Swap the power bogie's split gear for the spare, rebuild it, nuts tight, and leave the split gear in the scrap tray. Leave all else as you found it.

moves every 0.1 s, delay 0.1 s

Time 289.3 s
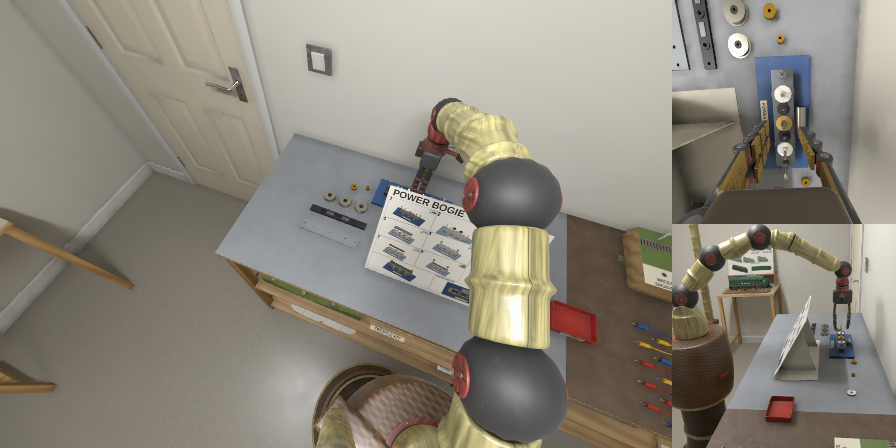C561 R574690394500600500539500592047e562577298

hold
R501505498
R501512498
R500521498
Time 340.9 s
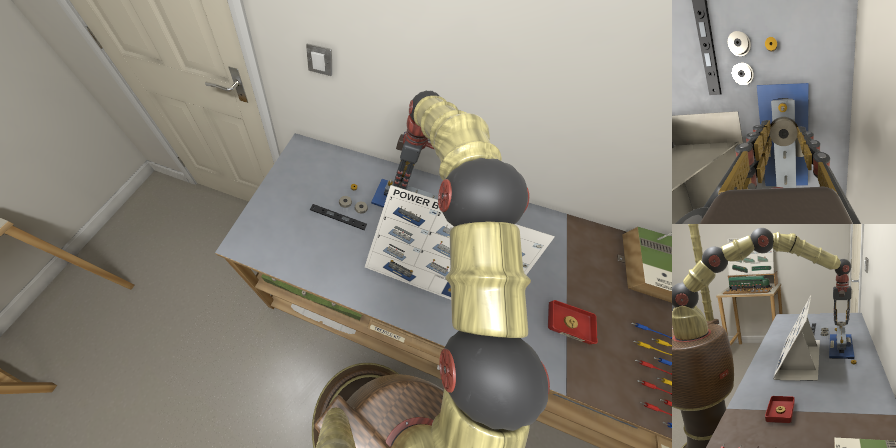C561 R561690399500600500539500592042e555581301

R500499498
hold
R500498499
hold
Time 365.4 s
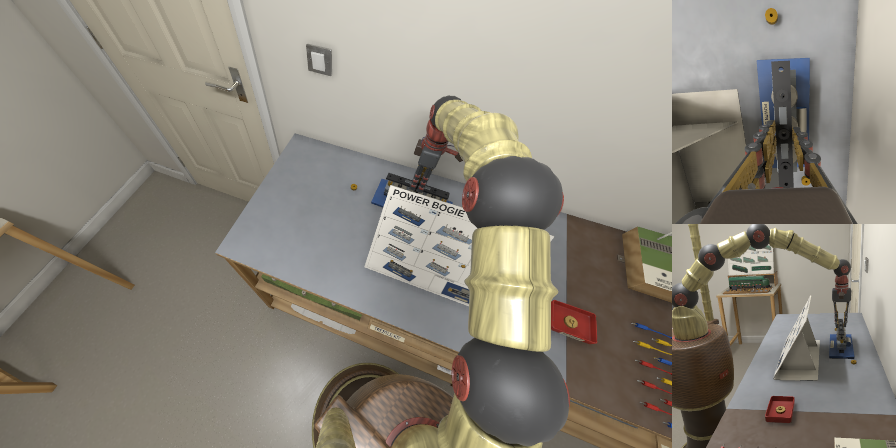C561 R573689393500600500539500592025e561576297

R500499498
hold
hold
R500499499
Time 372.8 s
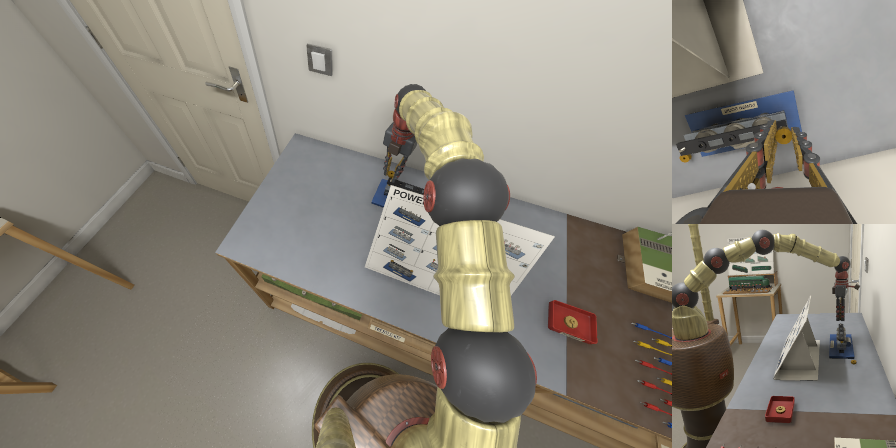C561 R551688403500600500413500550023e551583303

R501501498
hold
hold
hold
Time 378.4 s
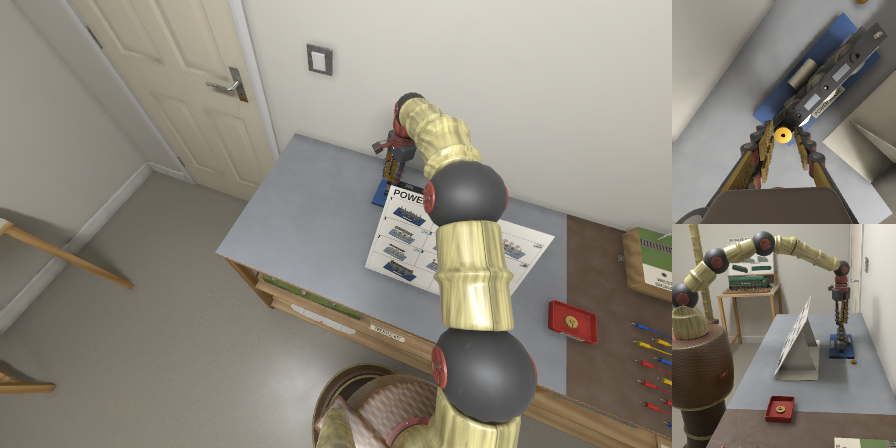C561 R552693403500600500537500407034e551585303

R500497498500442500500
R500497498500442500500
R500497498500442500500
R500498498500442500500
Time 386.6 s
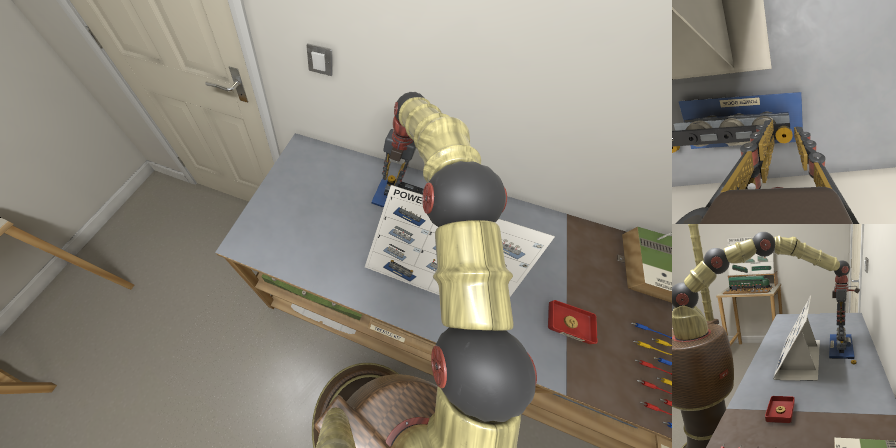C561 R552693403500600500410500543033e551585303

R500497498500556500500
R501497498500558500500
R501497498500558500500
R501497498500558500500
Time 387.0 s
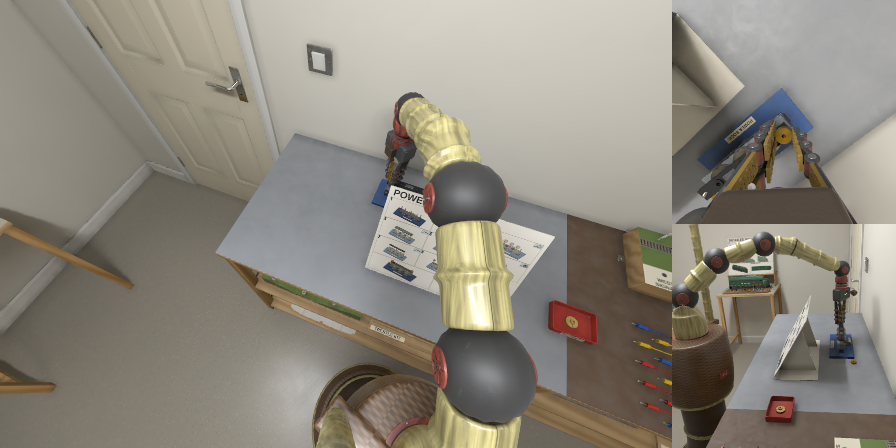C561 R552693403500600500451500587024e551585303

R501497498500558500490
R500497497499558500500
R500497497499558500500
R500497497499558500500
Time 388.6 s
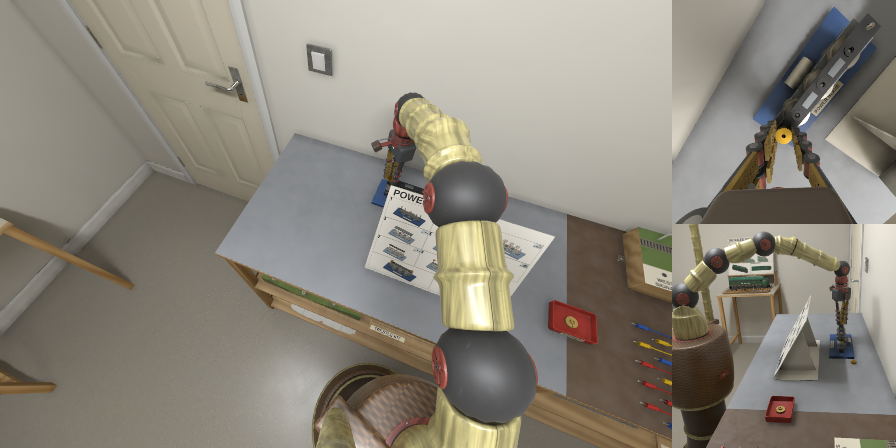C561 R552693403501600500518500402023e551585303

R499498498500558500500
R499498498500558500500
R499498498500558500500
R499498499500554500510
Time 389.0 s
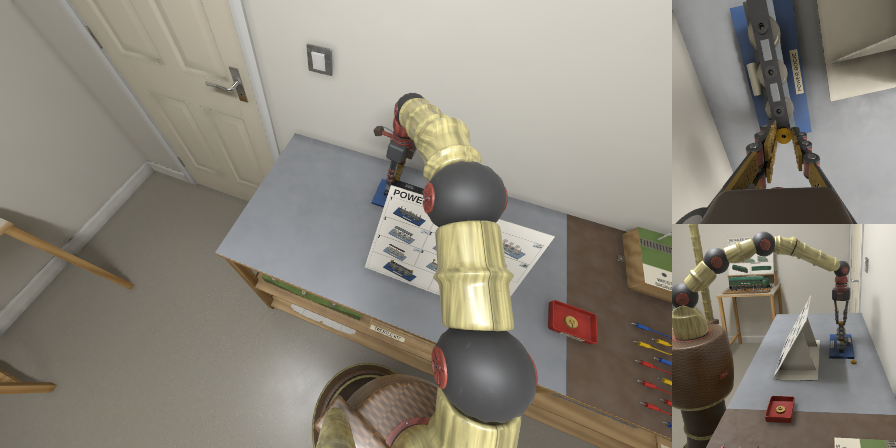C561 R552693403501600500439501421023e551585303

R499498499500536500500
R500498499500516500500
R500498499500505501500
hold
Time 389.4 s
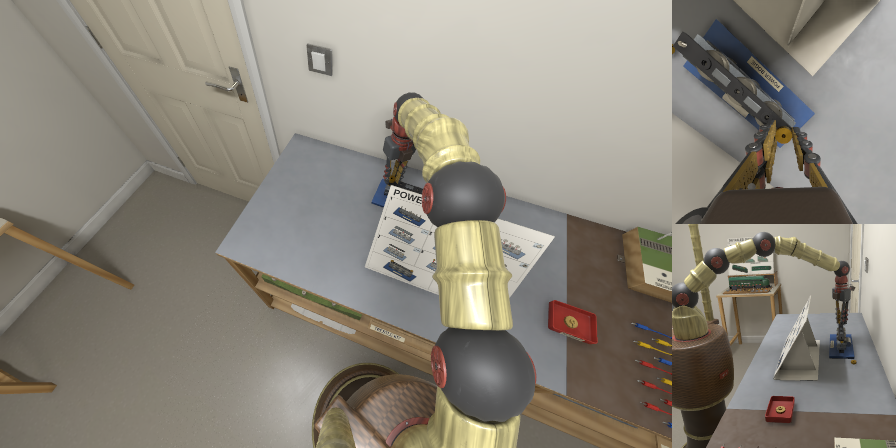C561 R552693403501600500407501463027e551586304

R501498498
hold
hold
hold
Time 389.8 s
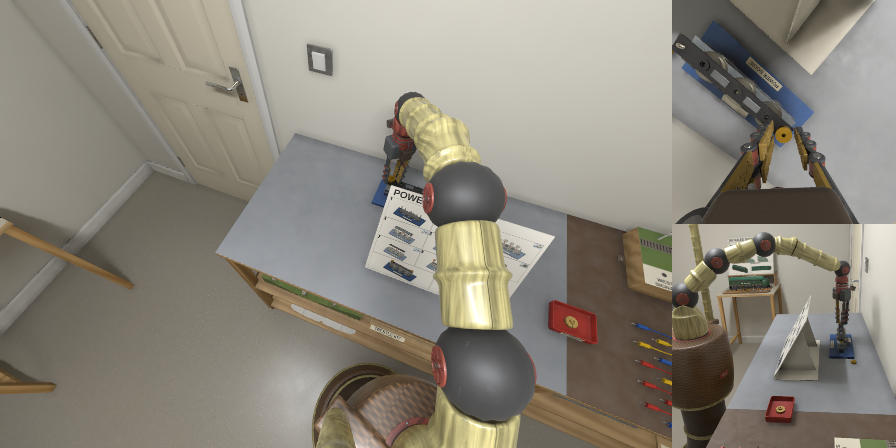C561 R552693403500600500407500464033e551586304

R500498498501476500500
R500498498501453500500
R500498498500443500500
R500498498500442500500
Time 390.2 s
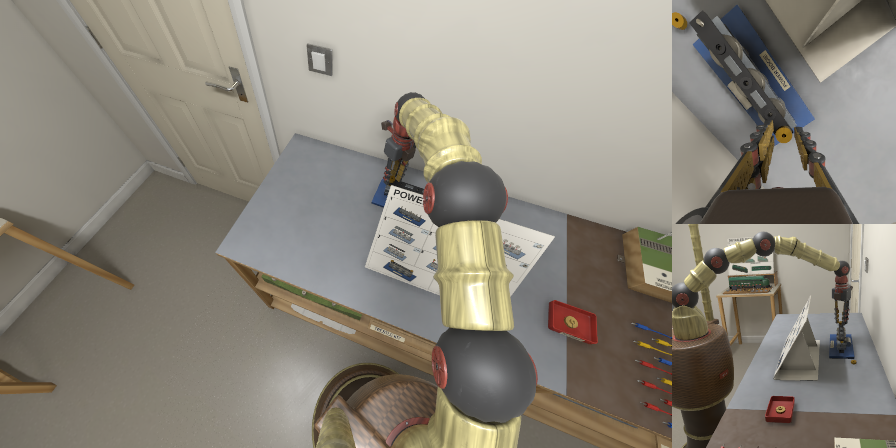C561 R552693403500600500423501436033e551585303

R500497498500442500500
R500497498500442500500
R500497498500442500500
R500498498500442501500
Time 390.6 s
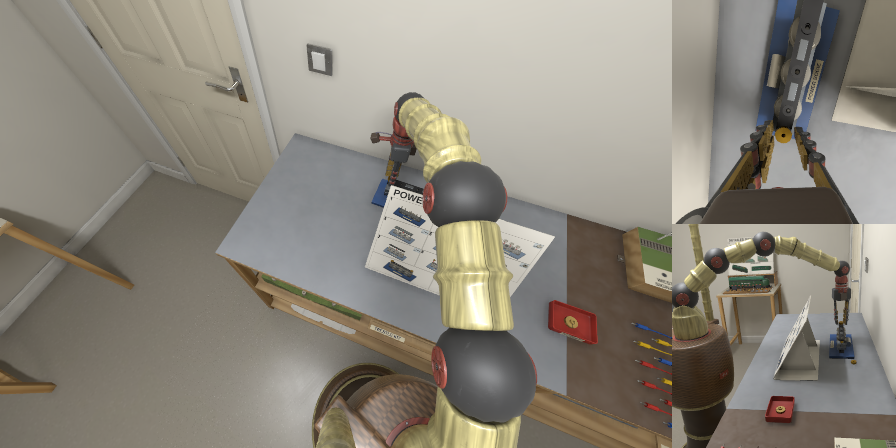C561 R552693403501600500496500400033e551585303

R500498498500442501500
R500498498501442500500
R500498498501442500500
R500497498500442500500
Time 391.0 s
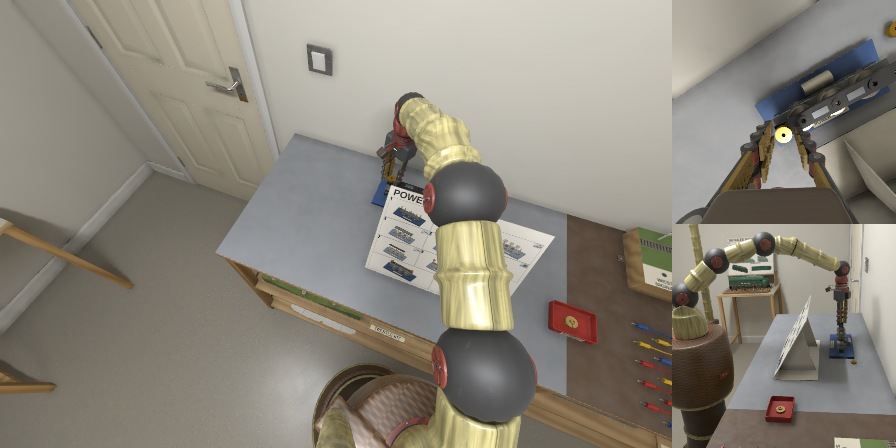C561 R552693403500600500564500423033e551585303

R500497499500442500500
R500498499500442500500
R500498498500442500500
R500498498500442500500
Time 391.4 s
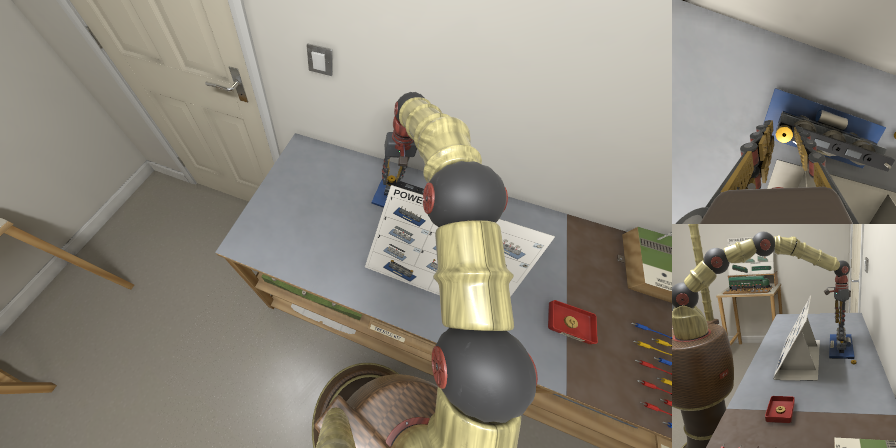C561 R552693403500600500600500508033e551585303

R500497498501442500500
R500498498501442500500
R500498498500443500500
R500498498500443500500
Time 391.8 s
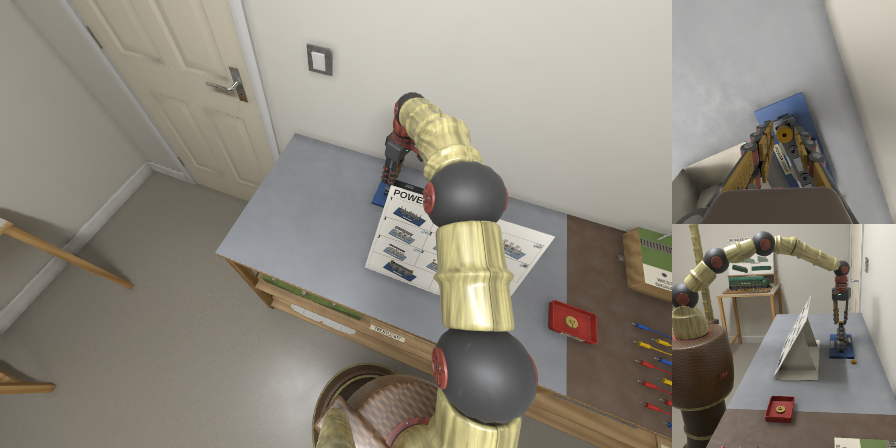C561 R552693403500600501560499580033e551585303

R500498499500442500500
R500498498500442500500
R500498498500442500500
R500497498501442501500
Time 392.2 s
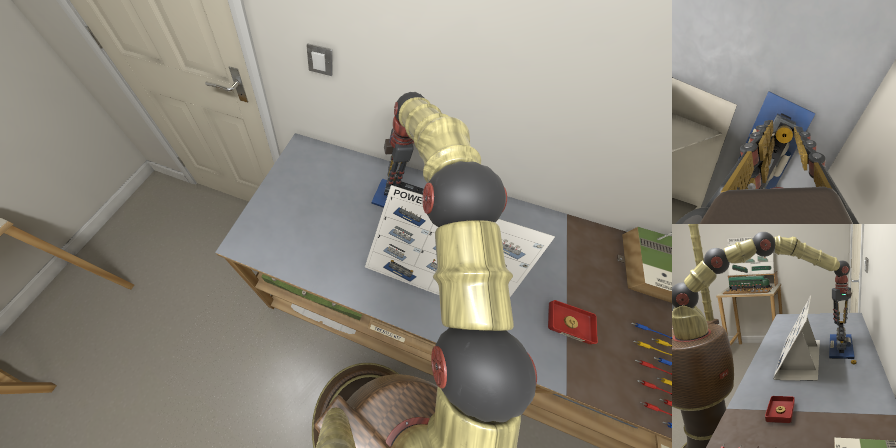C561 R552693403501600500481500598033e551585303

R500497498501442501500
R500497498500446500483
R500498498500464500500
R500498499500488500500
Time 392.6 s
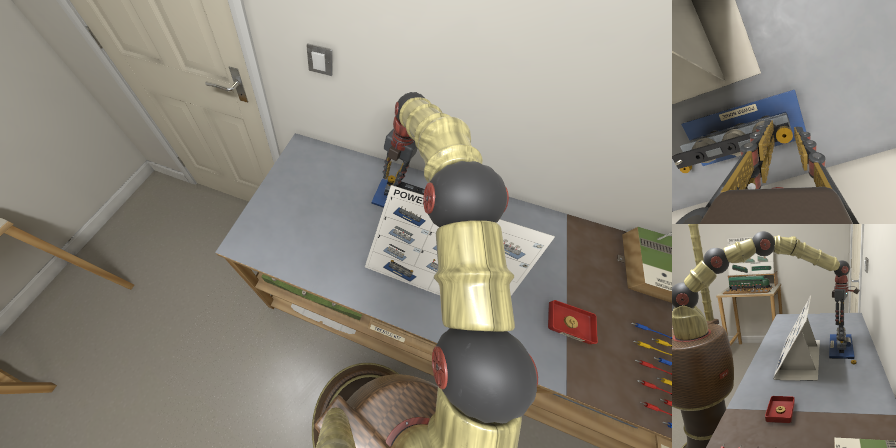C561 R552692403500600500420500561033e551585303

R500498498500519500500
R500498498500544500500
R500498498500556500500
R501498498500558500500
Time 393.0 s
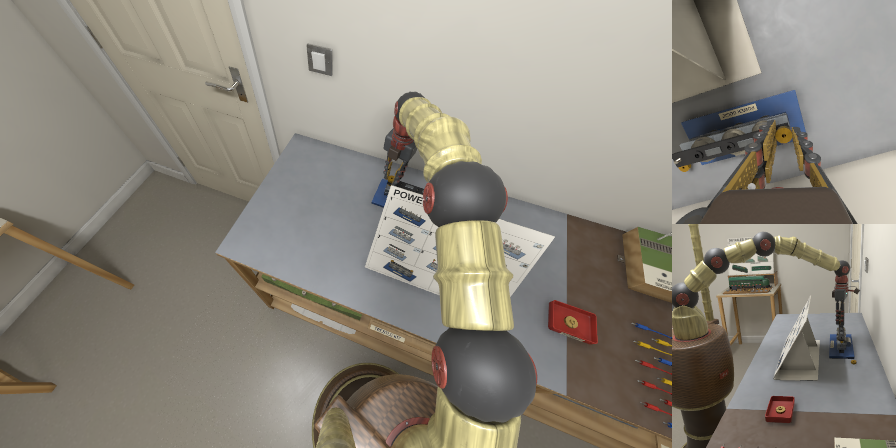C561 R552692403500600500420500560025e551585303

R501498498500558499500
R501498498500558499500
R500498497500558500490
R500498497500558500500
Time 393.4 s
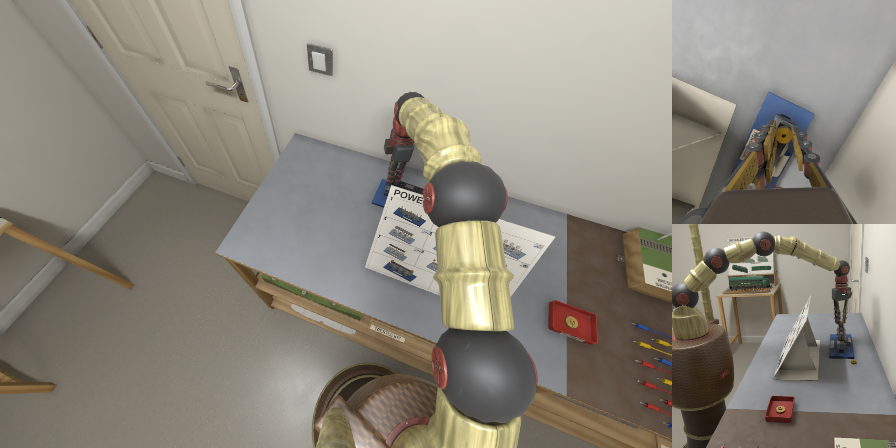C561 R552693403501600500501500600024e551585303

R500498497500558500500
R500498497500558500500
R500498497499558500500
R500498497499558500500
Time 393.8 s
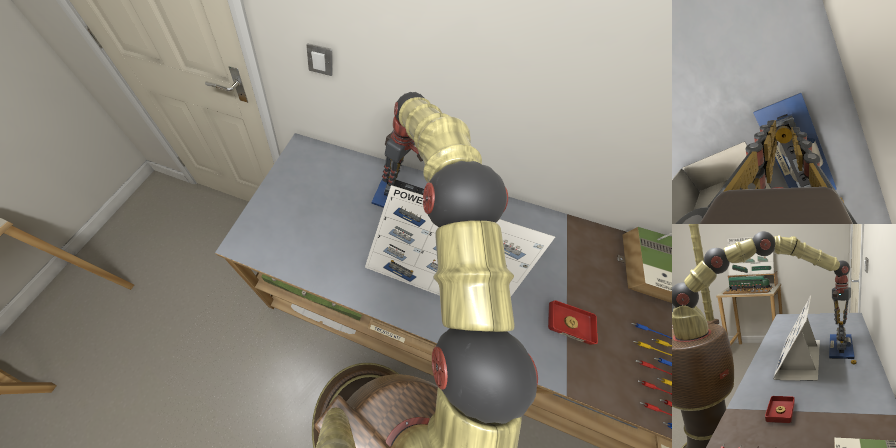C561 R552693403500600501568499573024e551585303

R500498496500558500500
R500498496500558500500
R500498496500558500500
R499498497499558500500
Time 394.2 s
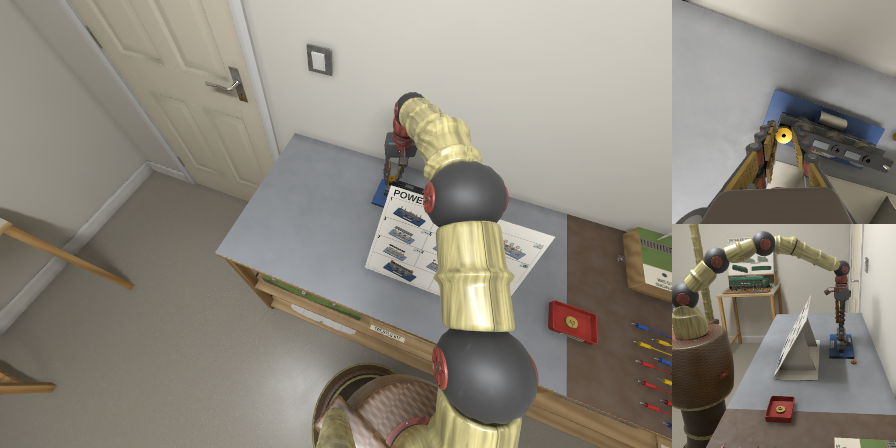C561 R552693403501600501600499498024e551585302

R499498497499558501500
R499498497500558501500
R499498497500558500500
R499498497500558500500
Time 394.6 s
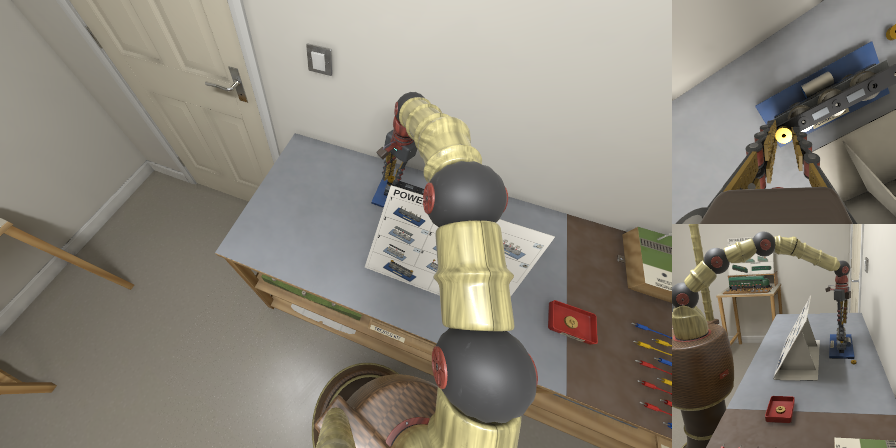C561 R552693403501600500557500418024e551585303

R499498497500558500500
R499498498500558500500
R499498498500558500500
R499498498500558500500
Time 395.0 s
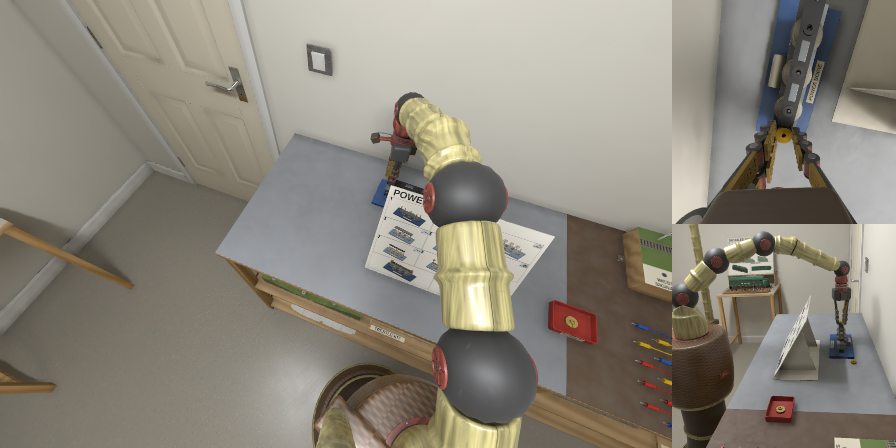C561 R552693403501600500477500403024e551585303

R499498498500558500500
R499498498500554500510
R499498499500536500500
R499498499500516500500
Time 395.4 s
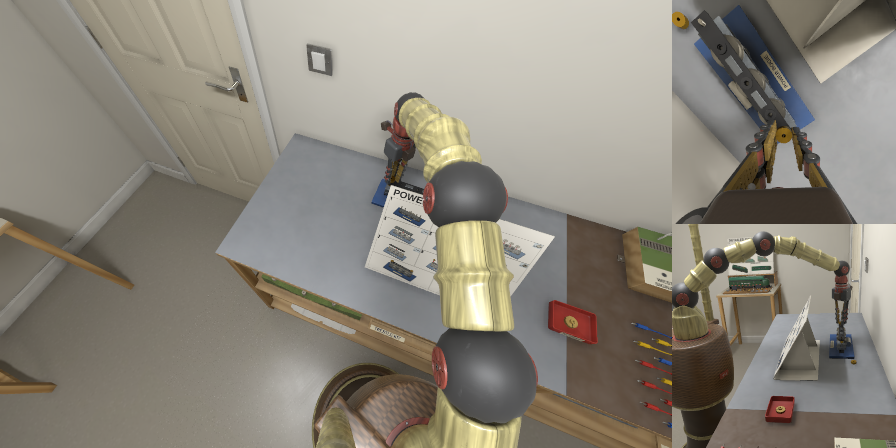C561 R552693403501600500413501451024e551585303

hold
hold
R501498498
hold
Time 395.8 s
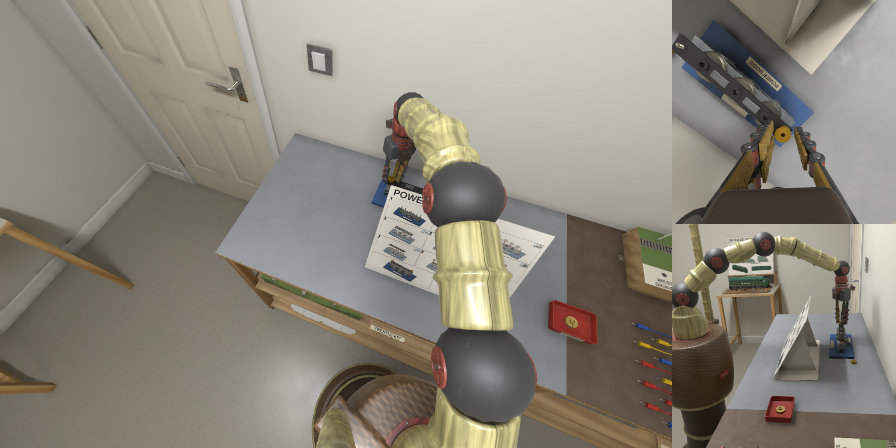C561 R552693403501600500407501464034e551585303

hold
R500498498
hold
hold
R500498498500477500500
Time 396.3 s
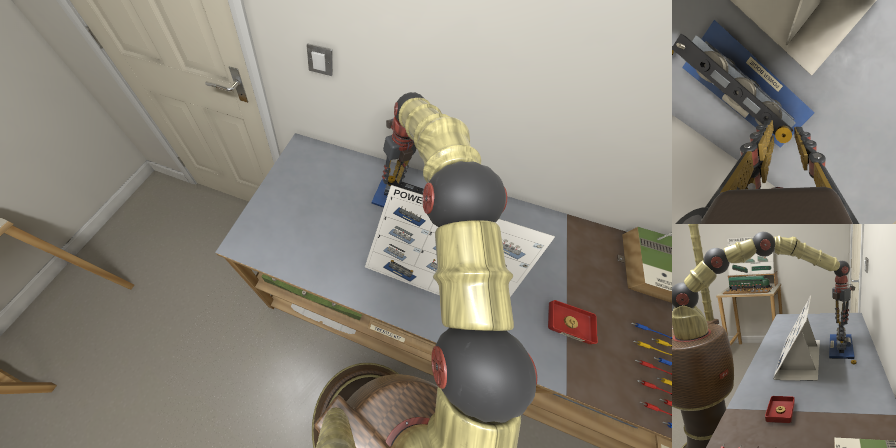C561 R552693403501600500407501464034e551585303

R500497498500454500500
R500497498500443501500
R500497498500442501500
R500498498501442500500
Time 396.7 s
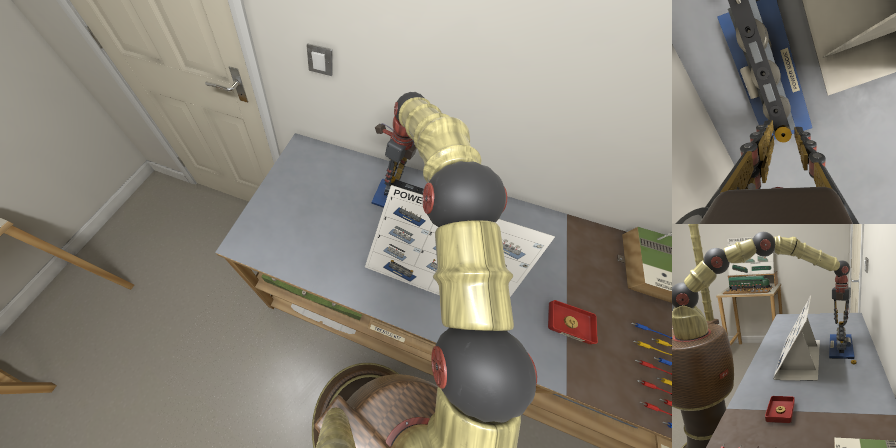C561 R552693403500600500446500416034e551585303

R500498498501442500500
R500498498500442500500
R500498499500442500500
R500498499500442500500
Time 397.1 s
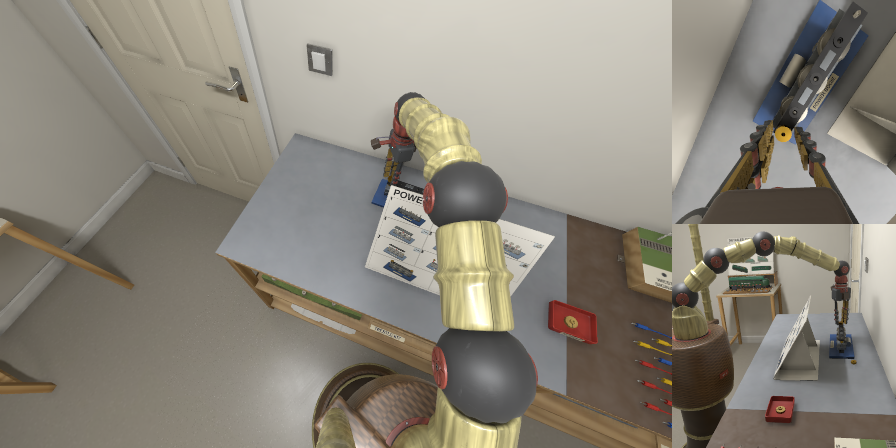C561 R552693403500600500527500404034e551585303

R500498498500442500500
R500497498500442500500
R500497498500442500500
R500498498500442500500
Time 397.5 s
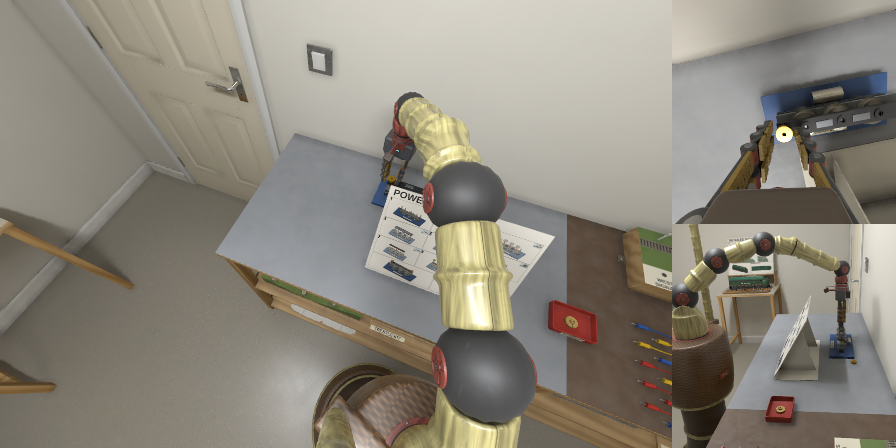C561 R552692403501600500590499457034e551585303

R500499498500442501500
R500498498500442501500
R501497498501442500500
R500497498501442500500
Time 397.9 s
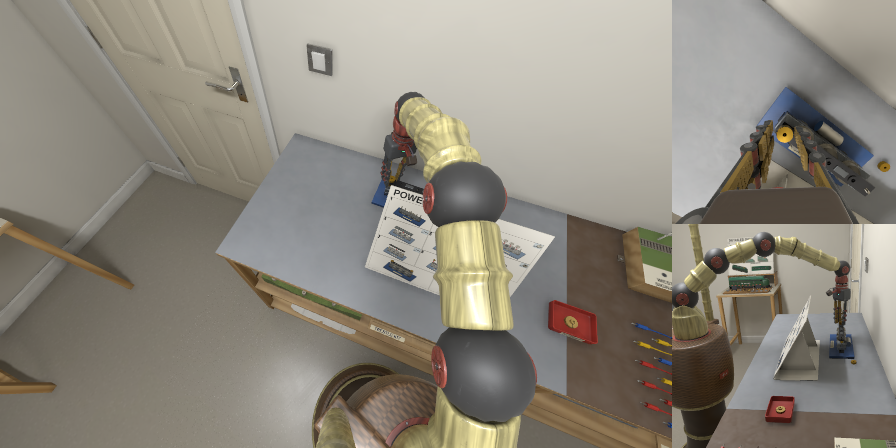C561 R552693403500600500596500528034e551586303

R500498498501443500500
R500498499500443500500
R500498498500442500500
R500498498500442500500
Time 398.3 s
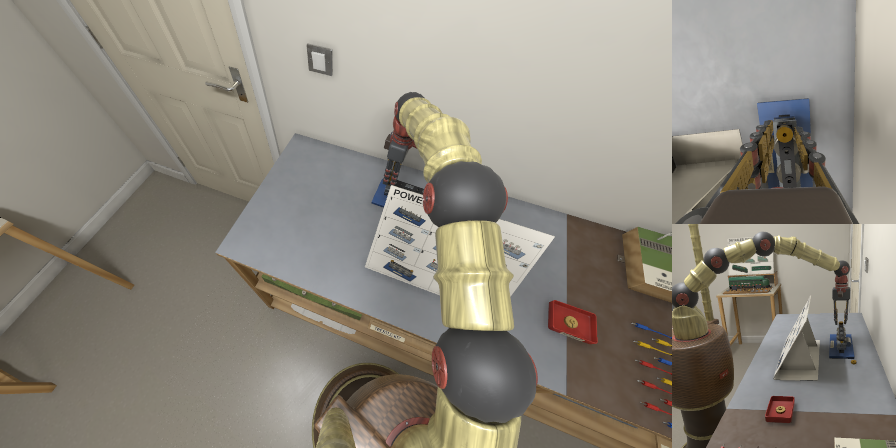C561 R552693403500600500534500594034e551585303

R500498498501442500500
R500497498501442500500
R500497498500442500500
R500497498500442500500
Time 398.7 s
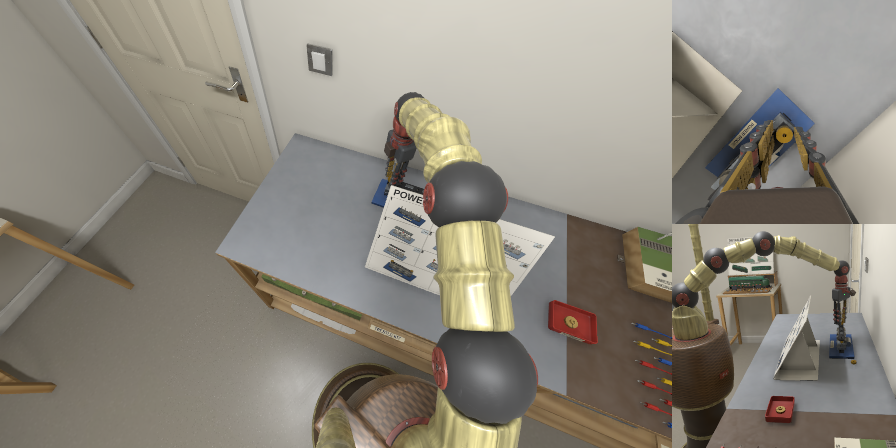C561 R552692403501600500452500588034e551585303

R500498499500446500482
R500498499500464500500
R500498498500488500500
R500498498500520500500
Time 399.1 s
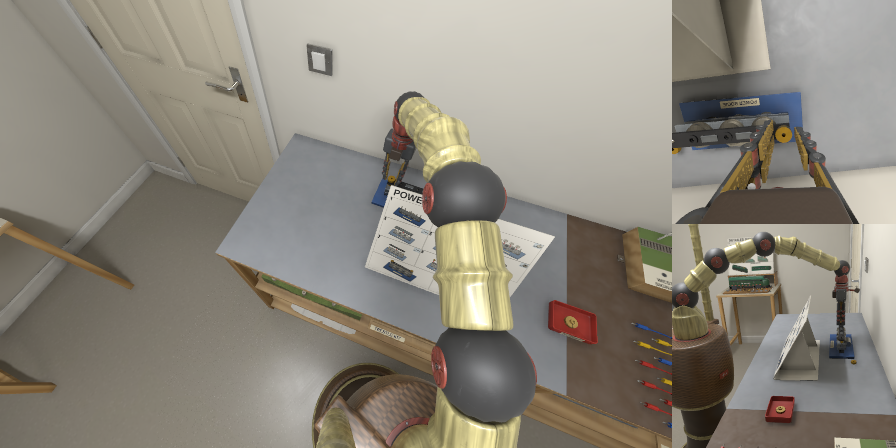C561 R552692403501600500409501542034e551586303

R500498498501546500500
R500498498501558500500
R500498498500560500500
R500498498499560500500
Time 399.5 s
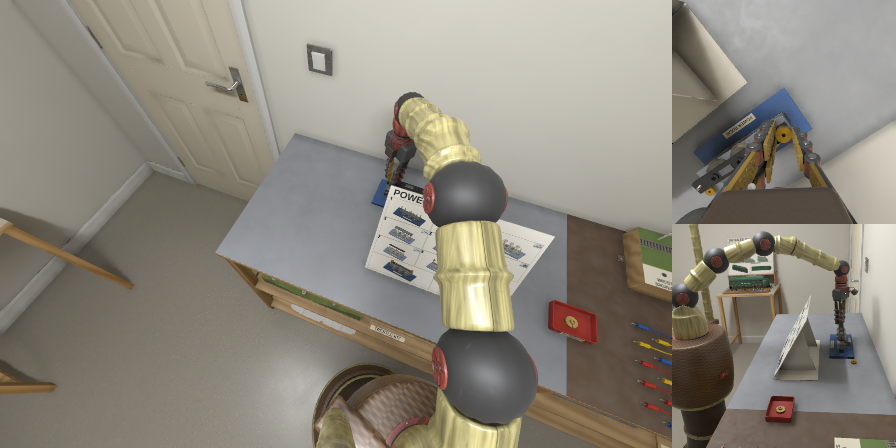C561 R552692403501600501453500588024e551585303

R500498497500561500500
R500498497500561500500
R500498497500560500500
R500498497500560500500
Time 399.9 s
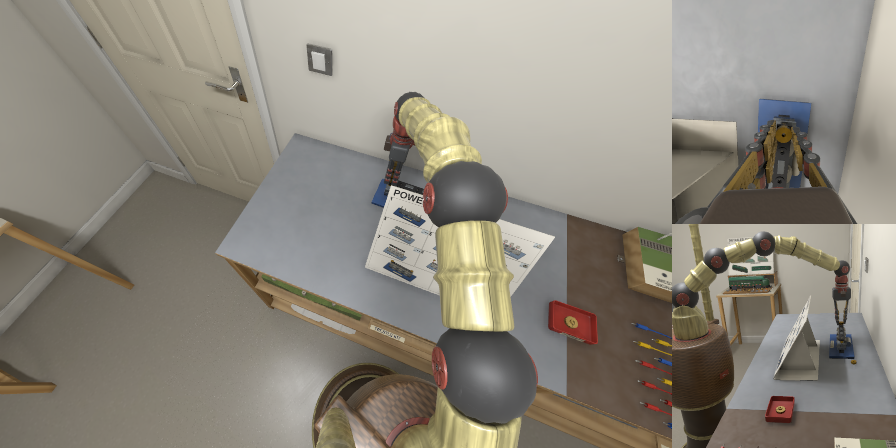C561 R552692403501600500538499593024e551585303

R500498497500561500500
R500498497500561500500
R499498497500560500500
R499498497500560500500
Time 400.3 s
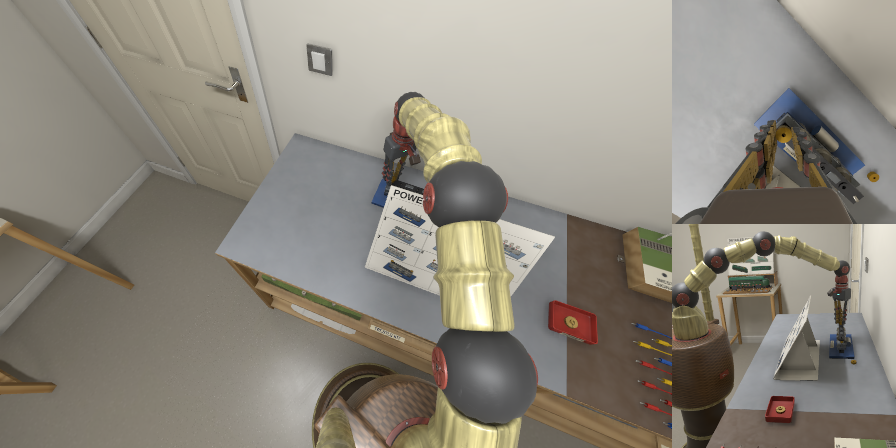C561 R552693403501600500595499530024e551585303

R499498497500560500500
R499498497500561500500
R499498497500561500500
R499498497500560500500
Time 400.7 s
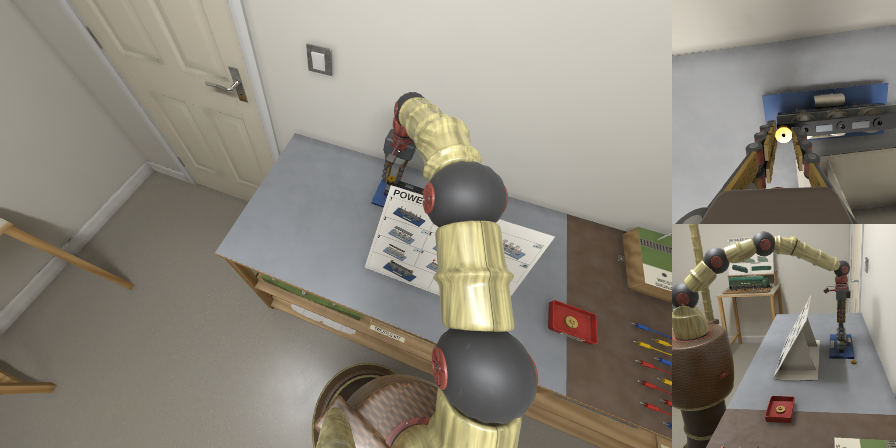C561 R552693403501600501590500456024e551585303

R499498497500560500500
R499498498500561501500
R499498498500561501500
R499498498500560500500
